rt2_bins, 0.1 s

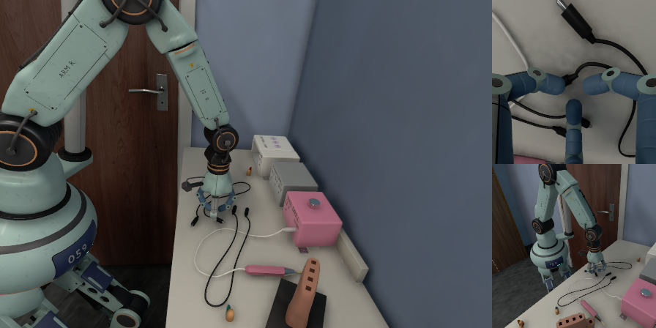R 343 191 22, 0 0 -100, -20 98 0, 21, tips 0 -19 131, 16 9 131, -16 9 131. Base. Camera 499 -450 554, -11 87 -47, 97 19 12

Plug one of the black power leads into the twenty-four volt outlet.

0 127 128 122 128 128 128 231 128 130 128 125 127 127 131 127 127 128 128 128
